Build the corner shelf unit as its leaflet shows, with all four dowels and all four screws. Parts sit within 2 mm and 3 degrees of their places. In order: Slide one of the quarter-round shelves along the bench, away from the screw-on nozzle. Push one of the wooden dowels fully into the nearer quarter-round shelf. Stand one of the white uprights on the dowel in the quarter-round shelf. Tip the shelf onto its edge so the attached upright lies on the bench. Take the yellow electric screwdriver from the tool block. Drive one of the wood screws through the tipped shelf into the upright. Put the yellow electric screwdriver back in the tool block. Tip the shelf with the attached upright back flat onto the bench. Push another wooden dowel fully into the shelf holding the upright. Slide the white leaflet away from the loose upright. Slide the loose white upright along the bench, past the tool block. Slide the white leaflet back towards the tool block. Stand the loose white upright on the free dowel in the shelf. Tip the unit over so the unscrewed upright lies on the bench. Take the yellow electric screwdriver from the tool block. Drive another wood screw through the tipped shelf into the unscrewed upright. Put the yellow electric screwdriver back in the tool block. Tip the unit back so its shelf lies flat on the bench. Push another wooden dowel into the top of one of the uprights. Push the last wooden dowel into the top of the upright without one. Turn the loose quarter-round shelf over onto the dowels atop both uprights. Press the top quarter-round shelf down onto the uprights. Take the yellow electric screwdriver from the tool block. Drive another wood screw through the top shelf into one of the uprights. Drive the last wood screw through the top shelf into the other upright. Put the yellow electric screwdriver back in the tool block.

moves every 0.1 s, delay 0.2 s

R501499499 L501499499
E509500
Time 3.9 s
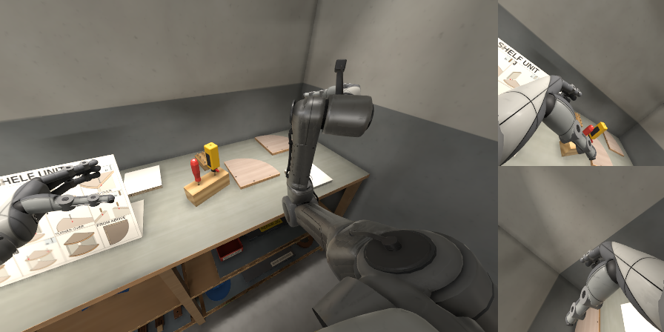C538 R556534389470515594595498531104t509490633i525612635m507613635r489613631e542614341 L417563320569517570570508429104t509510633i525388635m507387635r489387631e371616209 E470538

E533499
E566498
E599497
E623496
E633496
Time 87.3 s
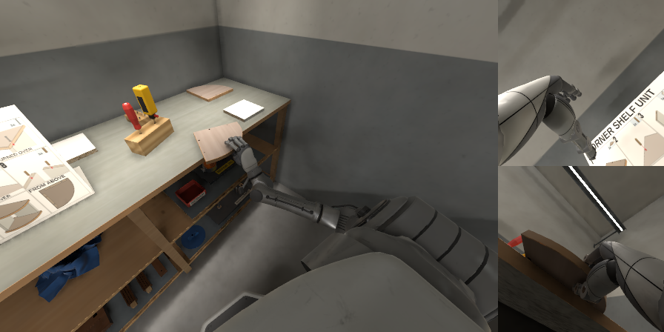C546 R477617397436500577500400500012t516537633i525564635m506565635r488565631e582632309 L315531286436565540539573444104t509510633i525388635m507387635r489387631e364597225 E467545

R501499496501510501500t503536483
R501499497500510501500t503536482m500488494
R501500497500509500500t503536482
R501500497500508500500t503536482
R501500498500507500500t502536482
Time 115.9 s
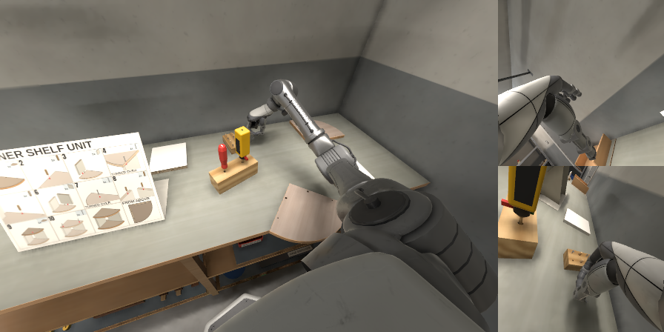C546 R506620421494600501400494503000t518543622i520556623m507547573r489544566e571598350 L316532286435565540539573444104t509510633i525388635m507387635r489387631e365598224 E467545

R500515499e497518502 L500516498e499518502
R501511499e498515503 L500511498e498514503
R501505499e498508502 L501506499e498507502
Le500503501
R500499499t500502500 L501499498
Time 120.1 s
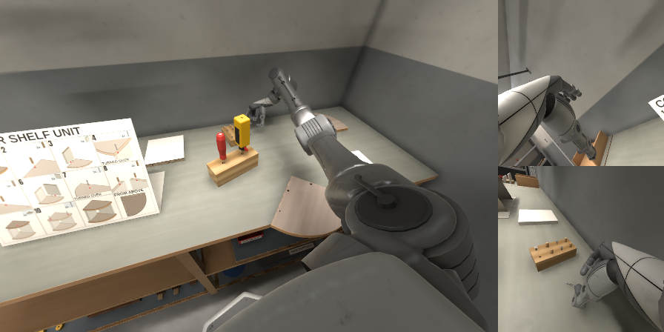C546 R504620438482591464411500545010t517532622i518571623m506547580r489543571e551579362 L316531286436565540539573444104t509510633i525388635m507387635r489387631e364597224 E467545

R500512497
R500506498
hold
hold
hold
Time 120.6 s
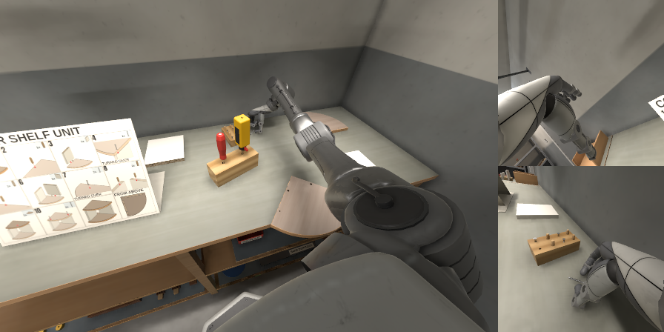C546 R503627437481591464411500546010t517532622i518571623m506547580r489543571e551584360 L316531286436565540539573444104t509510633i525388635m507387635r489387631e364597224 E467545

hold
hold
R501499499
hold
R500498499
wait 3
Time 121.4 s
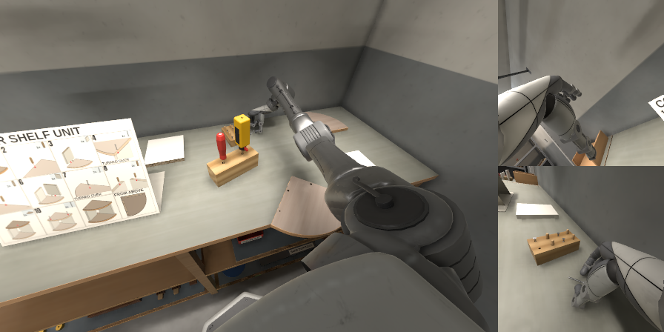C546 R504626437481591464411500546010t517532622i518571623m506547580r489543571e551583360 L316531286436565540539573444104t509510633i525388635m507387635r489387631e364597224 E467545

R501500498
hold
hold
R500500498
hold
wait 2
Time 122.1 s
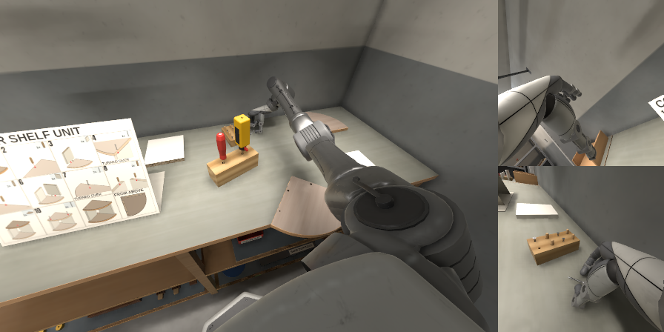C546 R504627437481591464411500546010t517532622i518571623m506547580r489543571e551583360 L316531286436565540539573444104t509510633i525388635m507387635r489387631e364597224 E467545

R500500498
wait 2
Rt500502500
Ri500498500m500500497r500501498
R501500498t500502500r500500497
Rt500502499i500497499m500500497r500500497
Rt500502500m500500497r500500497
R500500498i500498500
R500500498m500501498r500501498
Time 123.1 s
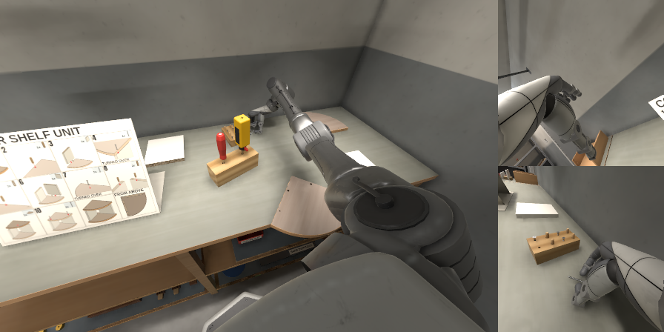C546 R504628437481591464411500546006t517535621i518568622m506547575r489544567e551583360 L316531286436565540539573444104t509510633i525388635m507387635r489387631e364597225 E467545

Rt500502500i500499500
Rt500502500i500498500m500501499r500501499
Rt500503500i500497500m500500498r500501498
Ri500497499
Rt500503499i500497499m500500498r500500498
Rt500503499i500497499m500501498r500500498
hold
Rt500502500i500498500
Rm500500499
Rt500501500
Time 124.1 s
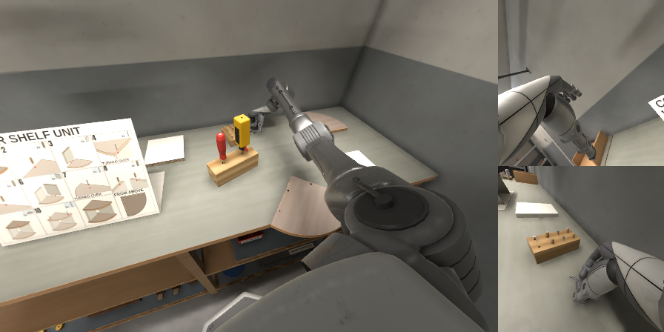C546 R504628437482591464411500546000t518541621i519562622m507548570r489545562e551584360 L316531286436565540539573444104t509510633i525388635m507387635r489387631e364597225 E467545

Rt500502500i500498500
R500496498t500501500i500499500
R500493498t500500501i500500501m500500501r500500501
R501490498m500500503
R501489498r500500502
R500491499t500500501i500499501m500499510r500498508
R500494499t500503501i500497501r500498508
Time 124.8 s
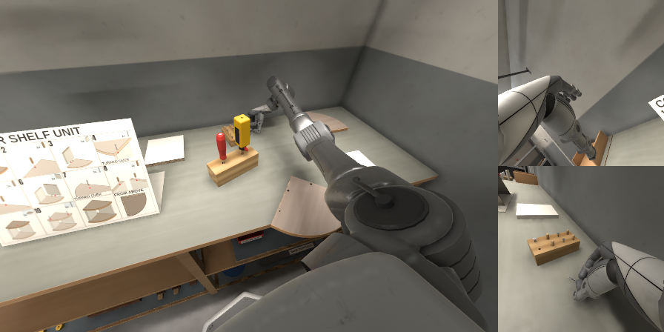C546 R504626437482591464411500546000t518541621i519561623m507548570r489545563e551583360 L316531286436565540539573444104t509510633i525388635m507387635r489387631e364597224 E467545

Ri500496501
R501499498t501504500i501495500
Rt500501500i500499500
Rt500499499i500501499
R501500498t499495500i499505500
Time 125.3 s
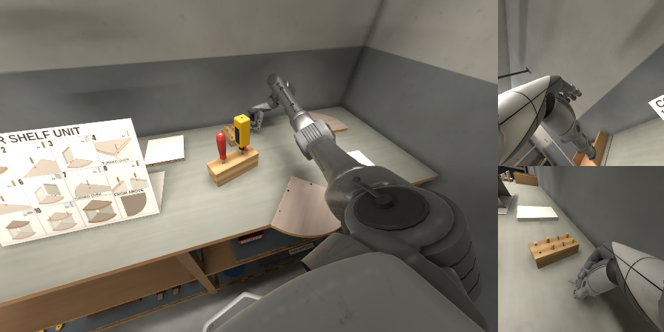C546 R504624437482591464411500546000t519544623i519559624m507547580r489543571e552583360 L316531286436565540539573444104t509510633i525388635m507387635r489387631e364597224 E467545

R501501498501501500500t499492500i499507500
R501501498t499492500
R500500498
hold
hold
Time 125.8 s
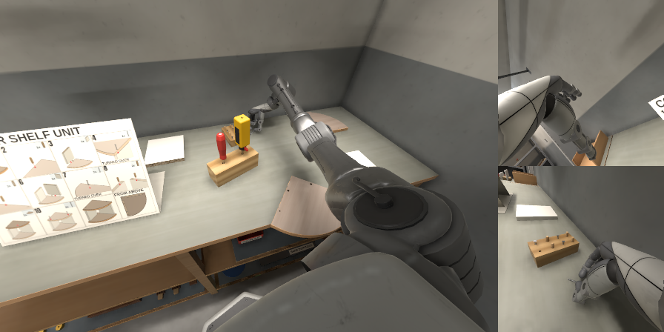C546 R504624437481592465412500547003t517536622i519565624m507547580r489543571e552584360 L316531286436565540539573444104t509510633i525388635m507387635r489387631e364597224 E467545

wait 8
R500499498
hold
hold
hold
R501502498
R502504497
R501505497
R500503498
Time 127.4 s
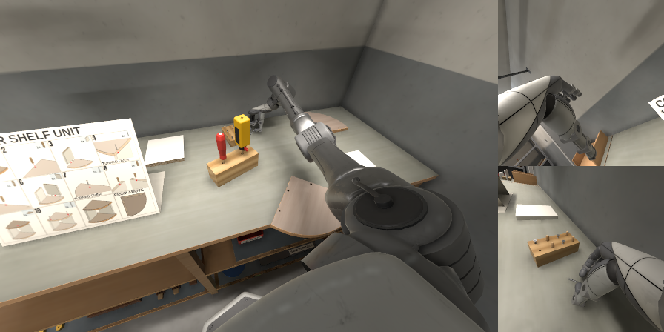C546 R504626437481592465412500547005t517535622i519566624m507547580r489543571e553585360 L316531286436565540539573444104t509510633i525388635m507387635r489387631e364597224 E467545

R500501498
hold
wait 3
R500500498
hold
R501500499
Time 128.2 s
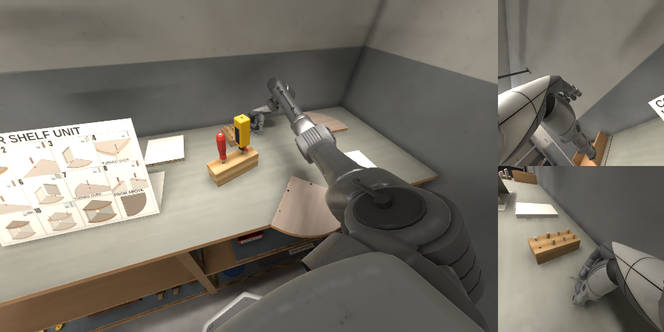C546 R504627437481592465412500547005t517535622i519566624m507547580r489543571e553585359 L316531286436565540539573444104t509510633i525388635m507387635r489387631e364597224 E467545

R501500499
Ri499501499
R500500498
Ri499502500
Ri500501501
hold
Rt500502501i500498501
R500500498t500504500i500496500
R500501498i500495500
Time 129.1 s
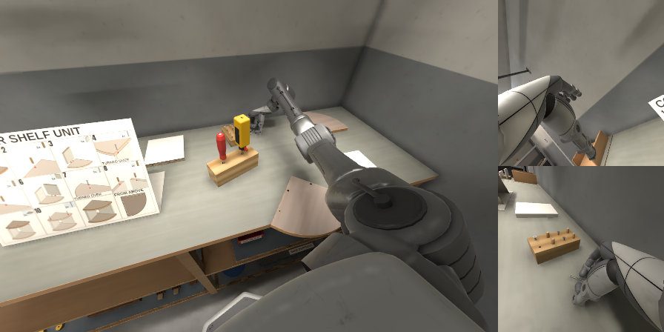C546 R504627437481592465412500547005t517535622i519566624m507547580r489543571e552585359 L316531286436565540539573444104t509510633i525388635m507387635r489387631e364597225 E467545

Rt501505500i501495500
Rt501504500i501496500
Rt501504500i501496500
Rt501504500i500496500
Rt501504501i500496501
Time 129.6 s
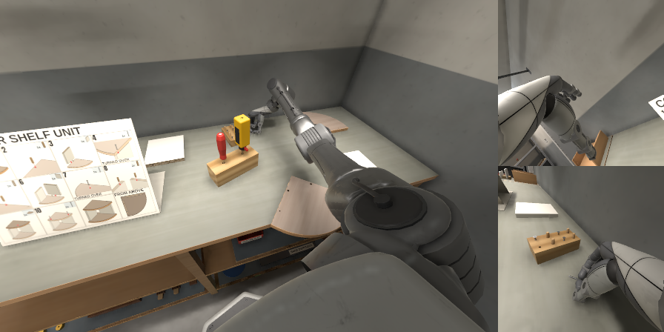C546 R504628437481592465412500547000t518541622i520560623m507547580r489543571e552585359 L316531286436565540539573444104t509510633i525388635m507387635r489387631e364597225 E467545

Rt500501500i499499500
R501501498t500501499i500498499m500500499r500500499
Rt500503498i501497497m500500496r500500497
hold
Rt500504499i500496499m500500496r500500497
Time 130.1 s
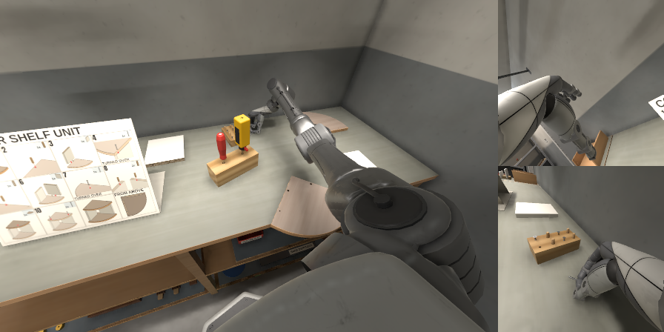C546 R504628437481592465412500547000t518543622i519557623m507547580r489543571e552585360 L316531286436565540539573444104t509510633i525388635m507387635r489387631e364597225 E467545

Rt500504499m500500497r500500497
Rt500504499m500500497r500500497
Rt500504499m500500497r500500497
hold
Rm500500497r500501497
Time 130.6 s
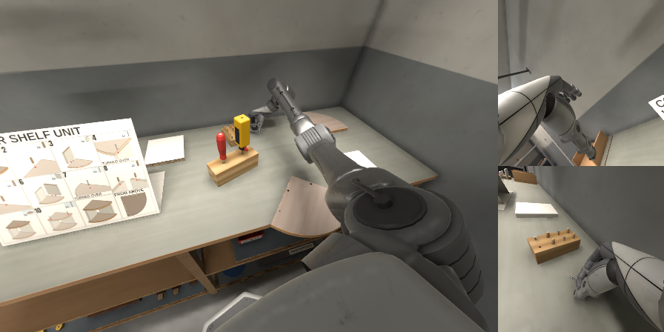C546 R504628437481592465412500547000t519543622i520557623m507547574r489543566e552585359 L316531286436565540539573444104t509510633i525388635m507387635r489387631e364597225 E467545

hold
hold
Rt500504498i501497498m500501499r500502499
R501500498
hold
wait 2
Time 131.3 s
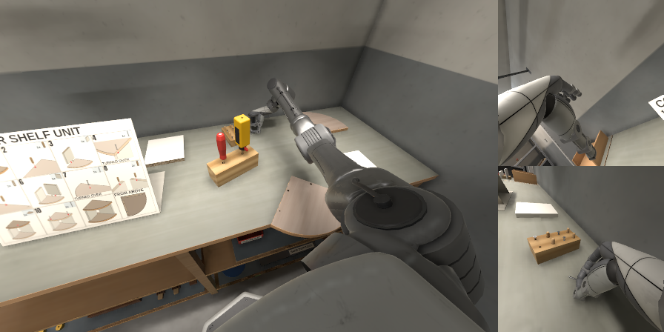C546 R504628437481592465412500547000t519544622i520557623m507548570r489546562e552585359 L316531286436565540539573444104t509510633i525388635m507387635r489387631e364597225 E467545

hold
R501500499
hold
R500500498
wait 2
R501498499
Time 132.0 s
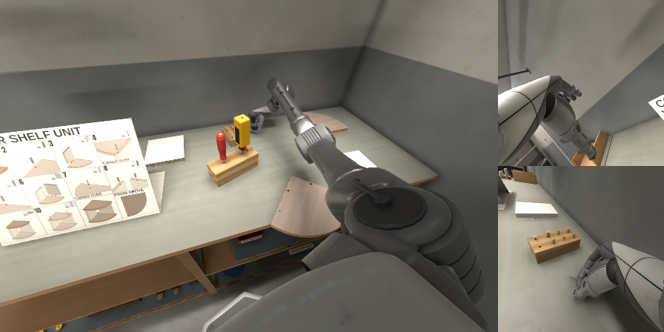C546 R504628437481592465412500547000t519544622i520557623m507548570r489546562e552585359 L316531286436565540539573444104t509510633i525388635m507387635r489387631e364597225 E467545

R501494499
R500491498
R500489498t500502500i500498500
R501489498t500502500m500500502r500499502
R500489498
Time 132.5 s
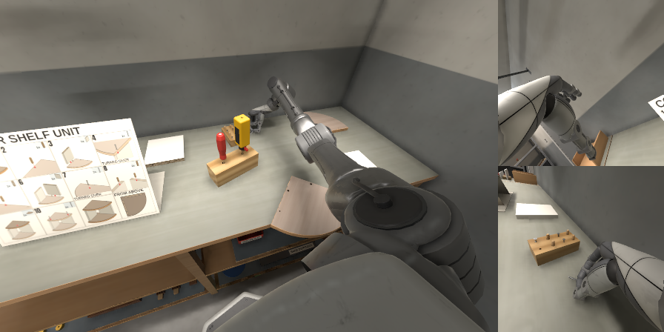C546 R504626436481592465412500547000t519544622i520557623m507548570r489546562e553585359 L316531286436565540539573444104t509510633i525388635m507387635r489387631e364597224 E467545

R500489499t500503499m500500503r500499502
R500487499t500503499
R500483498
R501479498
R501472498
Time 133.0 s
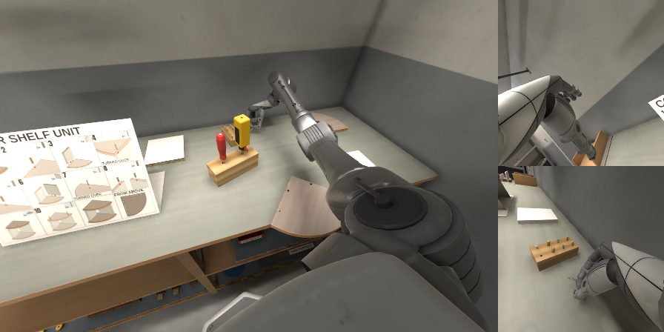C546 R504619437481592465412500547000t519544622i520557624m507548573r489545564e554583360 L316531286436565540539573444104t509510633i525388635m507387635r489387631e364597224 E467545

R500466499
R500461499
R500460498
R500466498
R501473498
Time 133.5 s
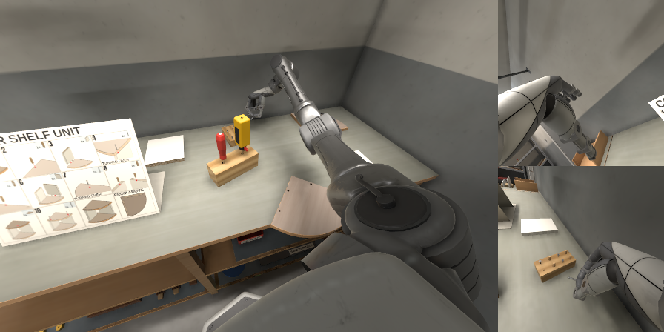C546 R504603437481592465412500547000t519544622i520557624m507548573r489545564e555578362 L316531286435565540539573444104t509510633i525388635m507387635r489387631e364597224 E467545

R501485499
R500495499
hold
R500499498
hold
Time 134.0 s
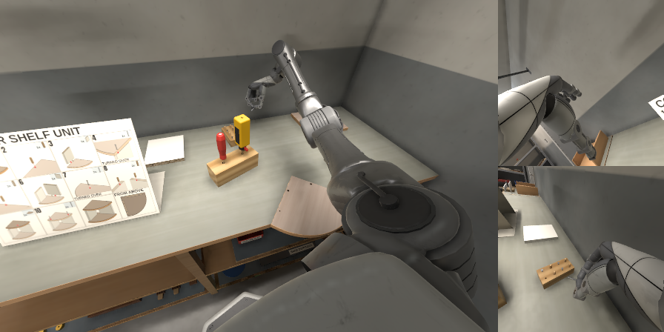C546 R504594437481592465412500547000t519544622i520557624m507548573r489545564e554573363 L316531286436565540539573444104t509510633i525388635m507387635r489387631e364597224 E467545

R499498498
R494493499504502498500
R487486499508505495500
R480479497512508493500
R477475496514509493500
R476472495515510495500
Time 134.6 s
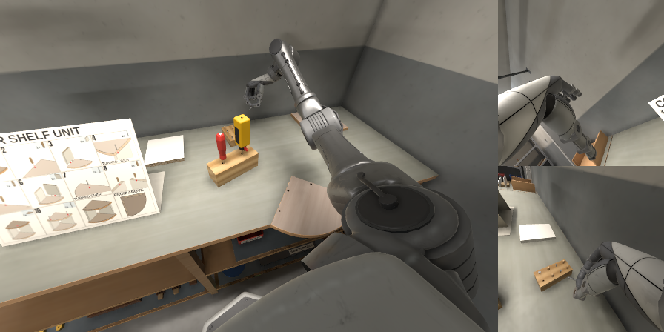C546 R501592437483594471413500550000t519544622i520557624m507548573r489545564e555574362 L316531286436565540539573444104t509510633i525388635m507387635r489387631e364597224 E467545

R475470493515510496500t500504498i500497498
R475468491516510498500t500504498i500496498m500500499
R476466488516509500500t500505498r500500499
R478464485516509503500t500505498i501495498m500500498
R480463483516509505500t500505498m500500498r500501498
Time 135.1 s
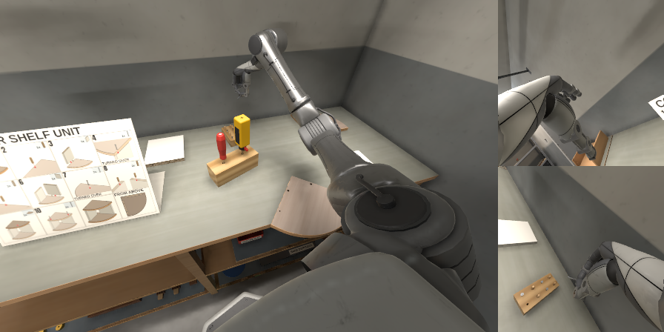C546 R489577436490599500424492564000t519544622i519557623m507548573r489545564e554579361 L316531286436565540539573444104t509510633i525388635m507387635r489387631e364597224 E467545

R482463480516509506500t500505498
R484463476516508508500t500506498
R487462474515507510500t500506498m500500499
R489462472514506511500t500506498
R491463471513505511500t500505498
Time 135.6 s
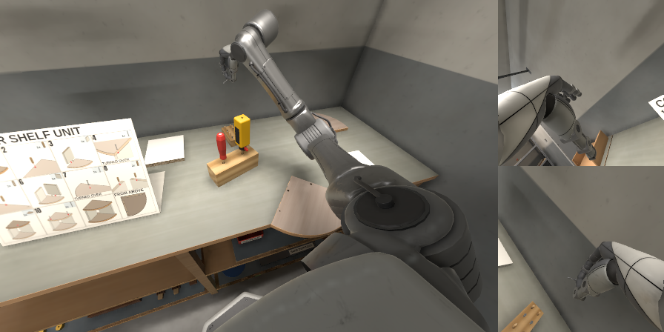C546 R478557428483593532437465570000t518544623i520557624m507548570r489546562e552582360 L316531286436565540539573444104t509510633i525388635m507387635r489387631e364597225 E467545

R492465472512505511500t500505498
R493472478510504509500t500505498
R495480485508503506500t500505498
R498490492504501503500t500505498
Rt499504498i500497499m500500501
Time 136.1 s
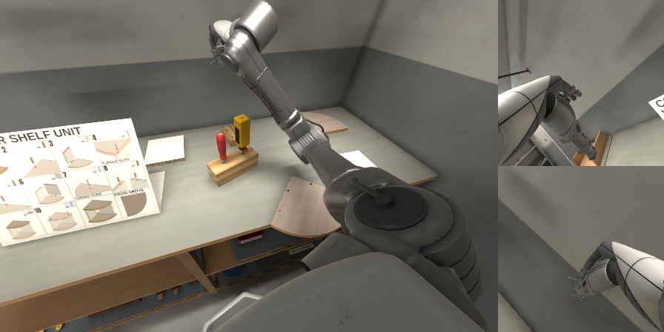C546 R472538415471579554453439564000t519544623i520557624m507548570r489546562e548586360 L316531286436565540539573444104t509510633i525388635m507387635r489387631e364597225 E467545

Rt499503498m500500502r500499501
Rt499503498m500500503r500499502
R501499499t500504498
Rt500504499r500500502
Rt499504499
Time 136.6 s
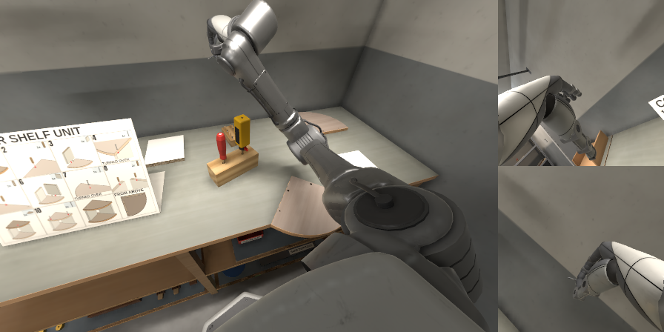C546 R471536413469576557456435562000t518543622i519557624m507548572r489545564e547586359 L316531286436565540539573444104t509510633i525388635m507387635r489387631e364597225 E467545

R501499500t500504499m500500501
hold
hold
hold
R503506499503496498500
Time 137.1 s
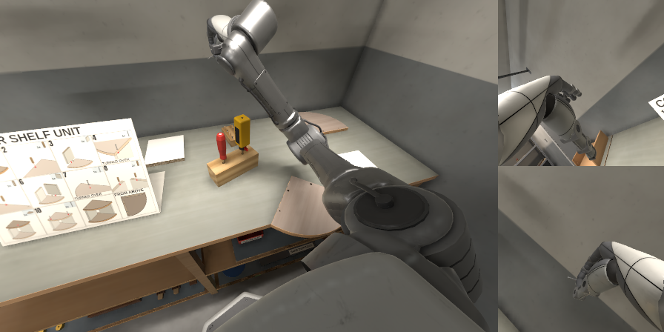C546 R471536413469576557455435562000t518544623i519557624m507547573r489545565e547586359 L316531286436565540539573444104t509510633i525388635m507387635r489387631e364597225 E467545

R505513499507492496500
R507518500509489494500
R508520500510488494500
R508521499511487494500
R507521499511487493500
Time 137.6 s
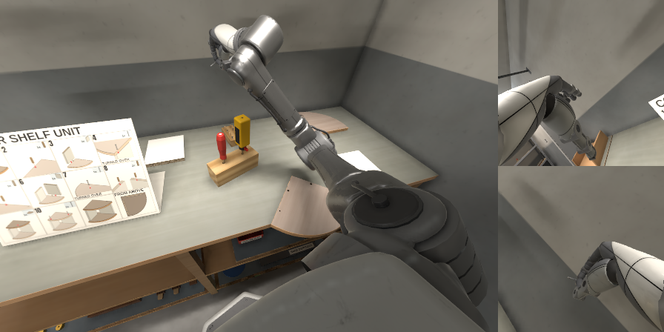C546 R473543413466571562442433546000t518544623i519557624m507547573r489545565e557592356 L316531286436565540539573444104t509510633i525388635m507387635r489387631e364597225 E467545

R507521500510487493500i501496498
R507521500510487493500t501505498
R507521499510486493500i501495498m500500499r500500499
R507521499510486494500t501506497i501494497m500500498r500500498
R507521500510486493500m500500497
